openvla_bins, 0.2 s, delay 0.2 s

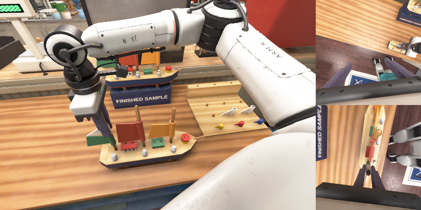R -163 79 417, 0 73 69, 15 68 -72, 20. L -422 -35 79, 0 72 69, 84 -37 38, 128. Base. Head -32 44. Camera 546, 0 -72 -69

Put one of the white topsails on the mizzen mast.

128 128 128 128 128 128 66 128 128 128 128 128 128 255 128 128 128 128 128
